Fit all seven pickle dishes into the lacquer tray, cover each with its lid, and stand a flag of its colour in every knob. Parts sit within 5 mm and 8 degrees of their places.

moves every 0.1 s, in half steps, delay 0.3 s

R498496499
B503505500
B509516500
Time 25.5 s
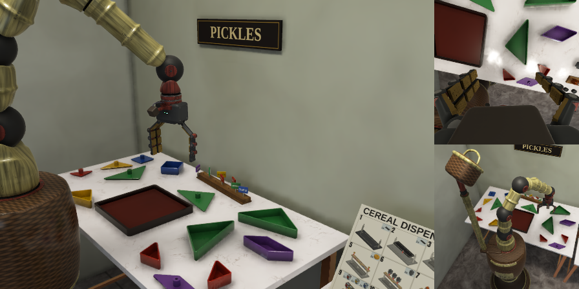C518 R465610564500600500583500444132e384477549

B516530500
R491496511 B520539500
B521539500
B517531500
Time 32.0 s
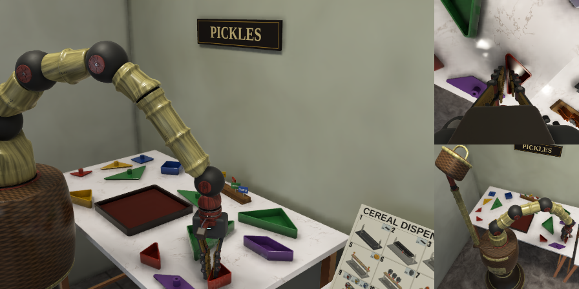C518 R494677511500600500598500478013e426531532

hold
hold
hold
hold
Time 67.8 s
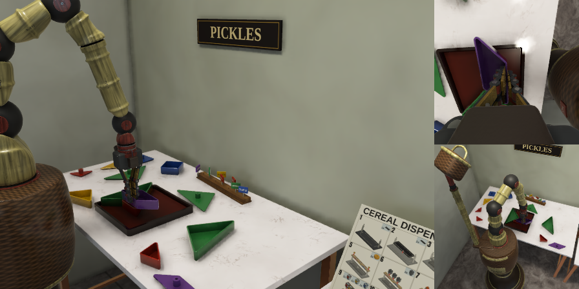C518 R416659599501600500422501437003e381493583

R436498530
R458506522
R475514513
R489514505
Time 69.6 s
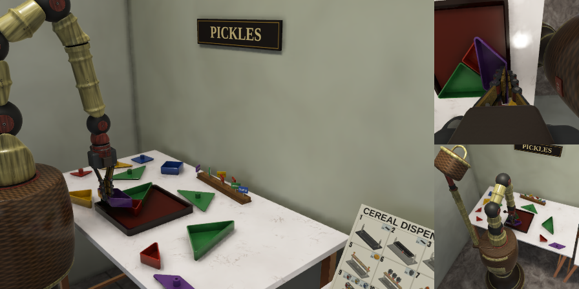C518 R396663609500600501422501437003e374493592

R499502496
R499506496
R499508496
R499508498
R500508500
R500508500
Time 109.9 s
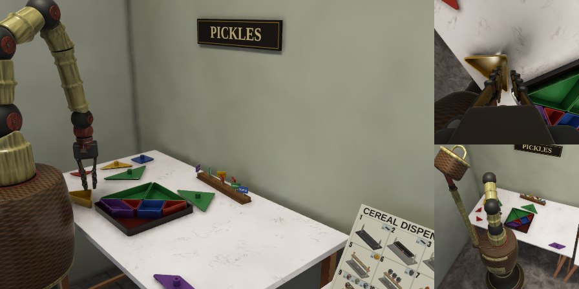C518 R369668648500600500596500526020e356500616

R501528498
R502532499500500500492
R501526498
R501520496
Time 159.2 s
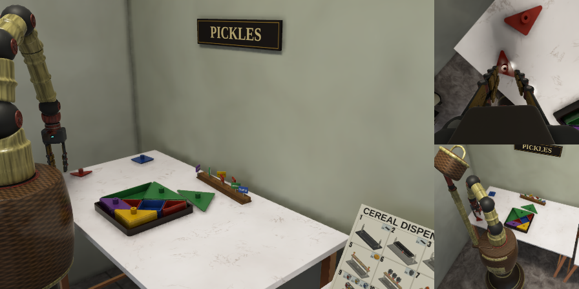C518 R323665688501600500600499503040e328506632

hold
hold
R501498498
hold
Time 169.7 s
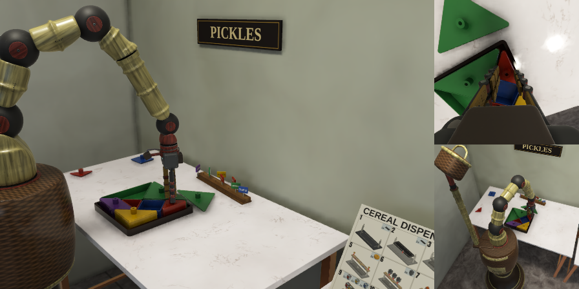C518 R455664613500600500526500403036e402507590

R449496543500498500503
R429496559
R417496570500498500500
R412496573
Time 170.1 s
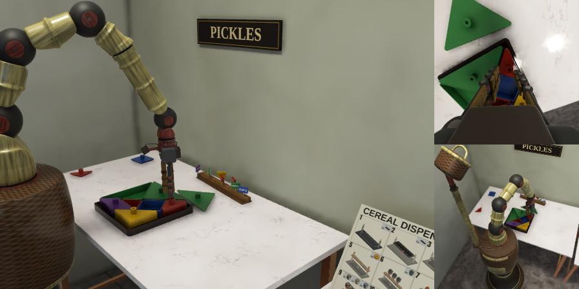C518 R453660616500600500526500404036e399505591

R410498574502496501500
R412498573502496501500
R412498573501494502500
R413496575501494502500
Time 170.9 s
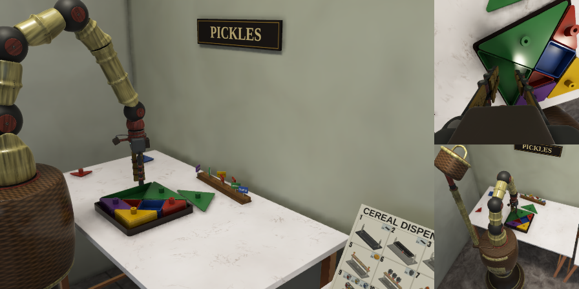C518 R419660646501600499531499405039e381501608

R415498575501492502500
R415496575502492501500
R414498573502494501500
R414496573502494501500
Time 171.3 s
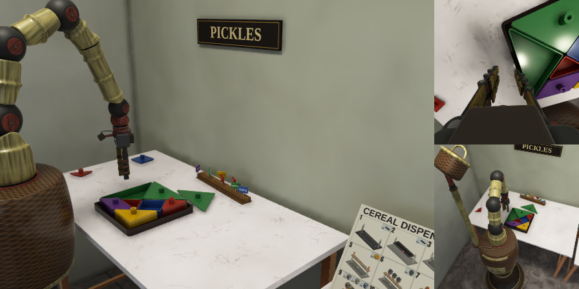C518 R399660664501600499537499407039e368502619

R414498573501494502500
R415498575501494502500
R415498575501494504500
R414496573503494503500
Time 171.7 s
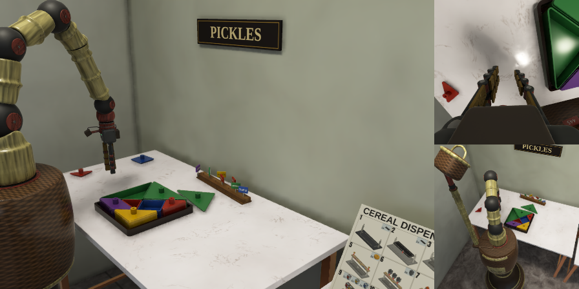C518 R381660680501600500542499409039e358504627

R416496572502496501500
R416496572
R417498574501496502500
R419498569
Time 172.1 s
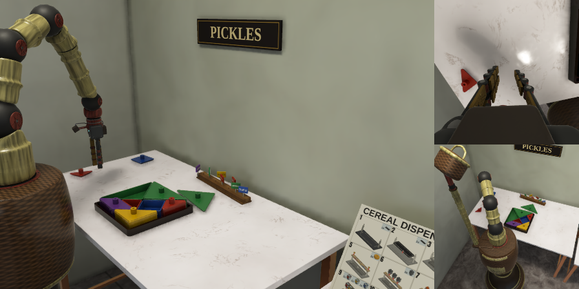C518 R363660696501600499546499411039e348508635

R426498563502498501500
R439506552
R453516540
R469526525
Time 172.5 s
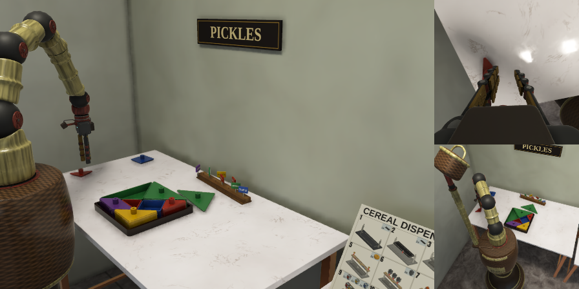C518 R347660710501600499547499412039e341512641

R483528513
R493522504
R498510501
hold
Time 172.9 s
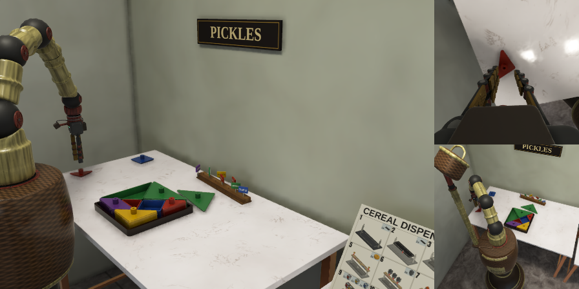C518 R337664719501600499547499412039e335519647

hold
hold
hold
R501498496
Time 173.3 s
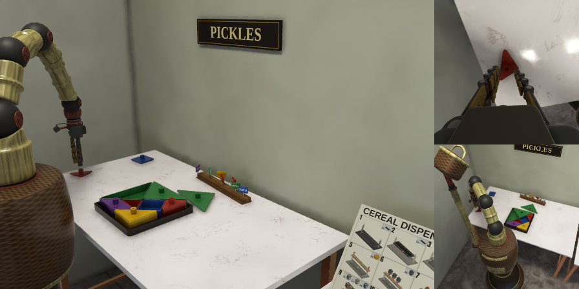C518 R336668721501600500547500412039e335521649

R503498495
hold
hold
R501496496
hold
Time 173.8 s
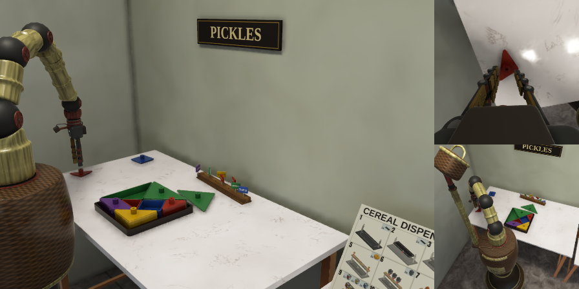C518 R336668720501600500547500412039e335521649

hold
R503502497500498500500
R504508499
R504516499
R504520499
R503524497
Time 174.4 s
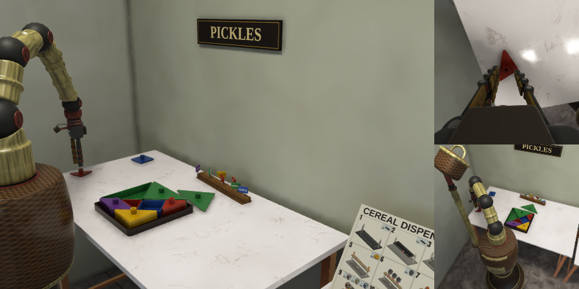C518 R336669720501600500548500412039e335522649

R501526498500500500489
R501520498
R499514498
R501508496
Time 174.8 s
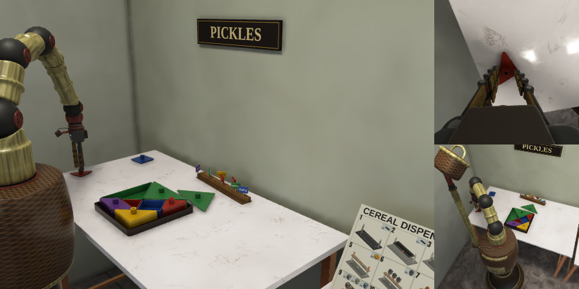C518 R337675720500600499548499412039e335526652

R501508496
hold
hold
hold
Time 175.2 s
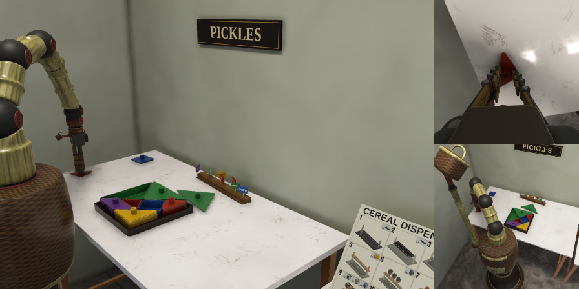C518 R337678720501600499548499412028e335528652

R499496496502500499472
hold
hold
hold
hold
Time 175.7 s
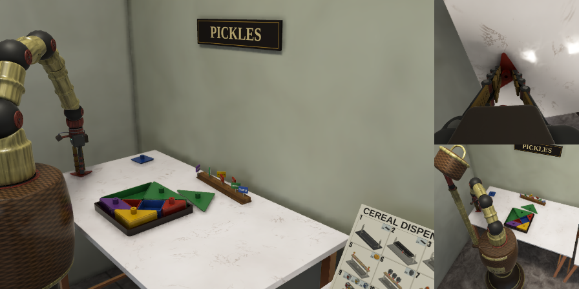C518 R337678720501600500548500412028e335528652

R501496498
hold
hold
hold
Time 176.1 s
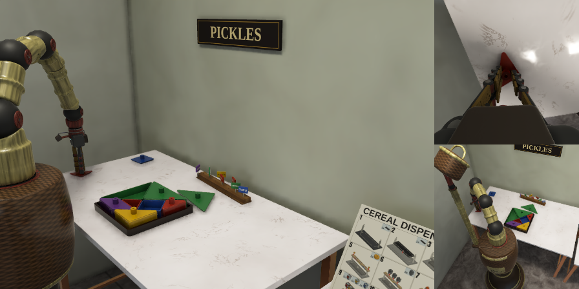C518 R337678720501600500548500412021e335528652

hold
hold
hold
R505488495501494502500
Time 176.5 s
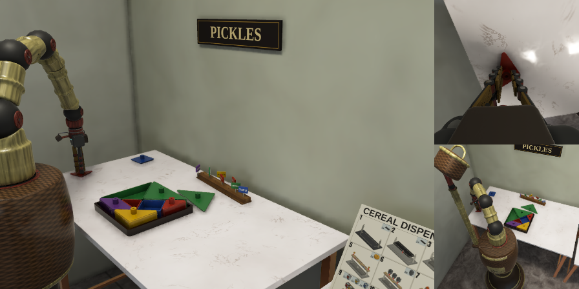C518 R337678720501600500548500412020e335528652

R509478487501488502500
R521456471500476500500
R535436453499468498500
R548424439500464500500
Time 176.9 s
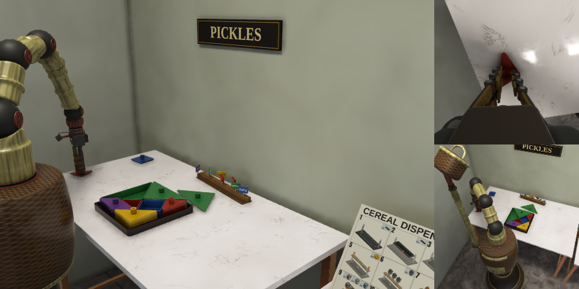C518 R337677720500600500551500414020e336528652

R555428429498464501500
R560442424498464501500
R564456421498462499500
R564474416498462499500
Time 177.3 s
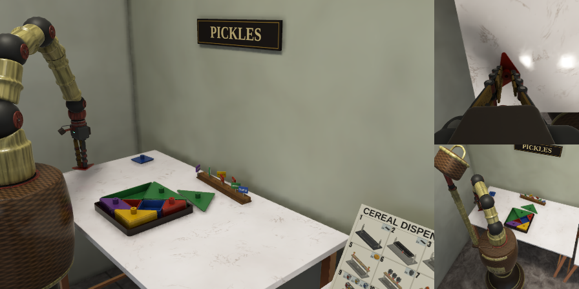C518 R346663708500600501571501430020e341513641

R566486416499462498500
R566494414499460498500
R566496414499460498500
R566498414498462499500
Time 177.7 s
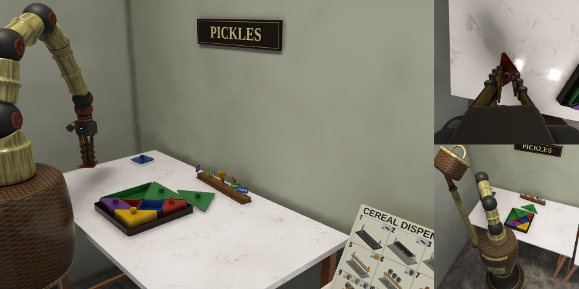C518 R360658691500600501588501452020e348503630

R566498416498462499500
R566498416499460498500
R566496416499460498500
R566496416499462498500
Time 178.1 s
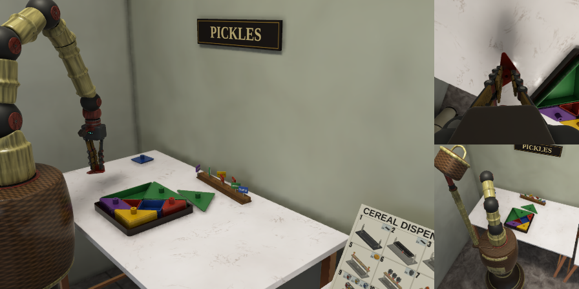C518 R372658676499600501597501475020e353500623

R564498414499462498500
R566498414499462498500
R566496416498460499500
R566496416498460499500
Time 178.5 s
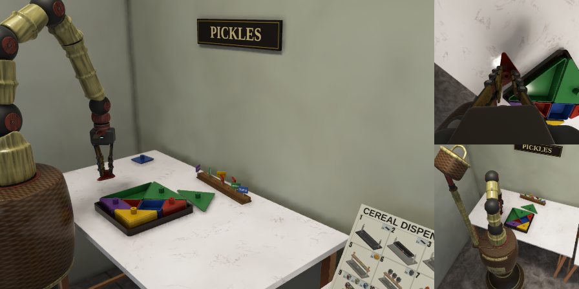C518 R385658658499600501600501504020e361497614

R566498416499462498500
R566498416499462498500
R565498418499460498500
R558498424498460499500
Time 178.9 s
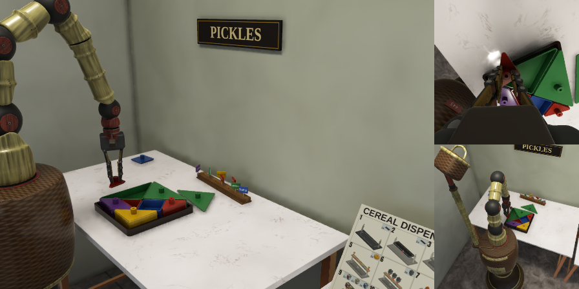C518 R400658639499600501593501536020e371495602

R552498432498462499500
R543500445498462499500
R532504458499462498500
R518514474499470498500
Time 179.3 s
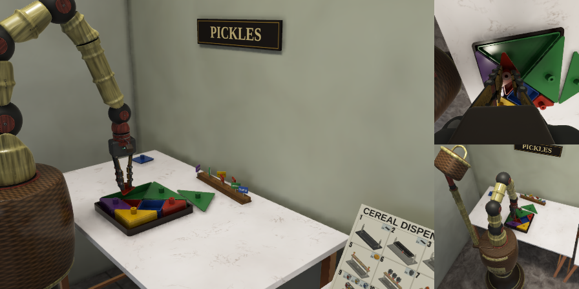C518 R413658623498600501580500561020e377495594

R508522485499478498500
R502520493499488498500
R501510498499496498500
R499502498
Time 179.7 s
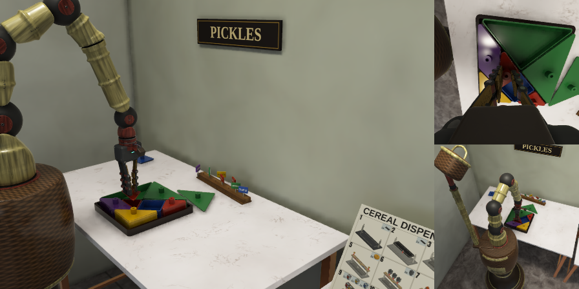C518 R417661617499600501564500577020e382497592

hold
hold
hold
hold
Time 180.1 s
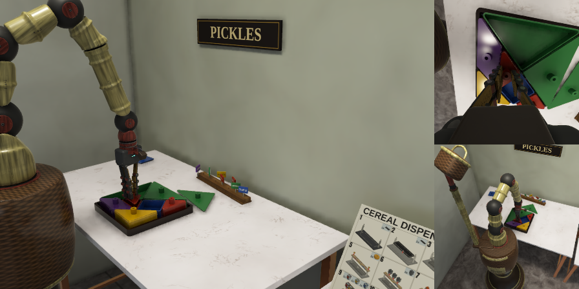C518 R418663616499600501563500578020e383498593

R498498501
R496498501
hold
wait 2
R499498498500498500500
